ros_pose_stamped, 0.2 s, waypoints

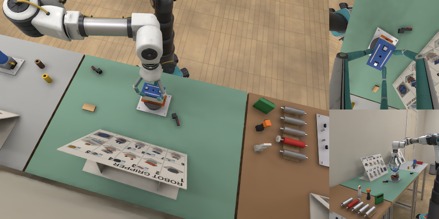R 419 -306 139, 1 -1 -100, 69 -72 1, 66, tips 0 -45 199, 31 19 199, -33 19 199. Base. Camera 773 -474 875, -32 22 -92, 51 86 2
pose: {position: {x: 0.4191, y: -0.3058, z: 0.1393}, orientation: {x: 0.928, y: 0.373, z: 0.003, w: 0.006}}
gripper: {position: 0.0665}
thumb: {thumb_x: 0.0000, thumb_y: -0.0447, thumb_z: 0.1991}
index: {index_x: 0.0310, index_y: 0.0187, index_z: 0.1990}
middle: {middle_x: -0.0327, middle_y: 0.0192, middle_z: 0.1992}
base: {forward: 0.0000, left: 0.0000, turn_left: 0.000}

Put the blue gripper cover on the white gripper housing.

pose: {position: {x: 0.4193, y: -0.3057, z: 0.1320}, orientation: {x: 0.925, y: 0.381, z: 0.003, w: 0.005}}
gripper: {position: 0.0509}
thumb: {thumb_x: 0.0000, thumb_y: -0.0296, thumb_z: 0.1972}
index: {index_x: 0.0275, index_y: 0.0080, index_z: 0.1977}
middle: {middle_x: -0.0286, middle_y: 0.0083, middle_z: 0.1979}
base: {forward: 0.0001, left: 0.0001, turn_left: 0.000}
